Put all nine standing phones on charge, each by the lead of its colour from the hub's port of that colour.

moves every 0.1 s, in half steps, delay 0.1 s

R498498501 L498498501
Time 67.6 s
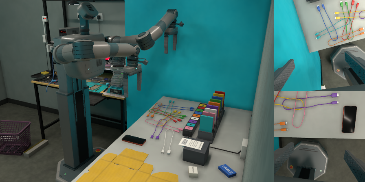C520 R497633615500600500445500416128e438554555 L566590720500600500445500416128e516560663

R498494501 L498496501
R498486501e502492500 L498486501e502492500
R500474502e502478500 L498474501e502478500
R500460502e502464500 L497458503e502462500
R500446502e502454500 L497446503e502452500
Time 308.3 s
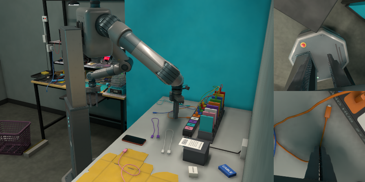C520 R567688639500600500531500405003e542586566 L411715749506597477597500526040e481618739

R417504493
R427508495
R441510496
R461508499
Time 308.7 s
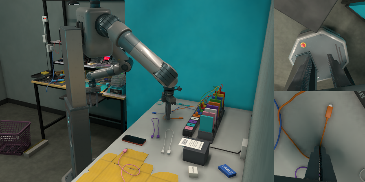C520 R554689638500600500531500405003e539587562 L411715749506597477597500526040e481618739

hold
hold
hold
hold
R498498501500500500523
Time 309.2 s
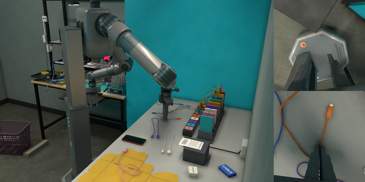C520 R551690638500600500531500405003e538588561 L411715749506597477597500526040e481618739

hold
hold
hold
R498488500
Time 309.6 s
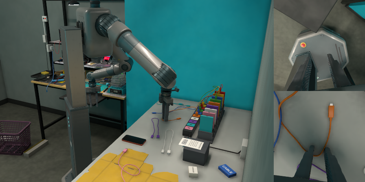C520 R551690638500600500531500405026e538588561 L411715749506597477597500526040e481618739

R498470500
R498446500
R498424501
R498418501
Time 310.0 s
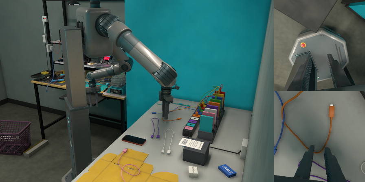C520 R551685638500600500531500405026e538587560 L411715749506597477597500526040e481618739

R498426501
R498448501
R498470500
hold
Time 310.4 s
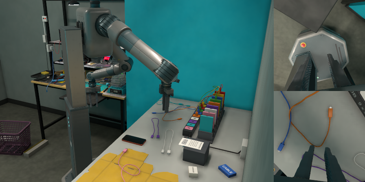C520 R551673638500600500531500405026e539582557 L411715749506597477597500526040e481618739

hold
hold
R497474497500496500497e509482498
R498454493500488502500
R500450475497466505500
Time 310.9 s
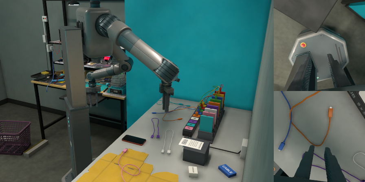C520 R551672637500600500531500405023e540580557 L411715749506597477597500526040e481618739

R502462457496442509500
R504476441493422511500
R506484433491412510500
R505490435489408510500
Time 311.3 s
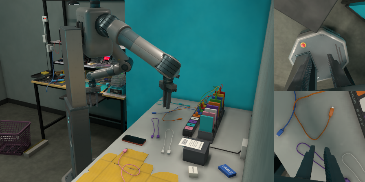C520 R551665631496600497556500417023e541573553 L411715749506597477597500526040e481618739

R506492440487406509500
R510490449488406507500
R514488458486406505500
R516484469487406503500
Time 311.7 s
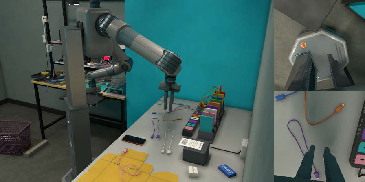C520 R553664621495599489591500459023e541568551 L411715749506597477597500526040e481618739

R517482479487406501500e515484508
R521480489490404500500e516482510
R523478497490404498500e515482508
R523476506491406496500e513484507
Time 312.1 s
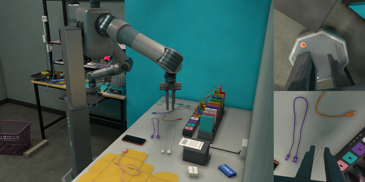C520 R556661616502598481599500513023e543565551 L411715749506597477597500526040e481618739

R523474514491406496500
R524474518491406494500
R525476523490406491500
R523480526491408486500
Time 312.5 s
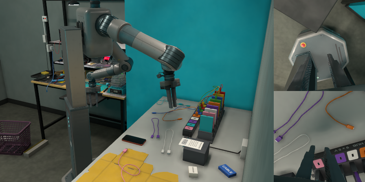C520 R561658618516597481577500563023e545562552 L411715749506597477597500526040e481618739

R522484530490408481500
R518492535490410473500
R515500539490412465500
R510510544492420455500
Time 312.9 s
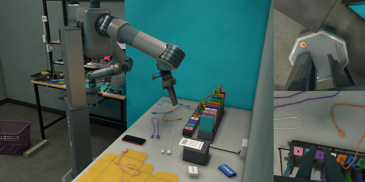C520 R565655623534593489533499594023e545562551 L411715749506597477597500526040e481618739

R505520547497426446500e481542502
R499532549502438439500e477558503
R492540550509446438500e472568506
R487558544513454446500e471574511
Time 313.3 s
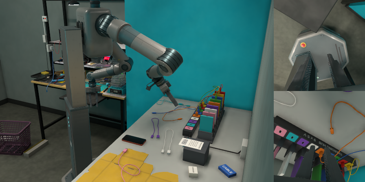C520 R567659630561579506489500599023e542568551 L411715749506597477597500526040e481618739

R487586538513462456500
R490600526509474469500
R492592517506486483500
R494566507
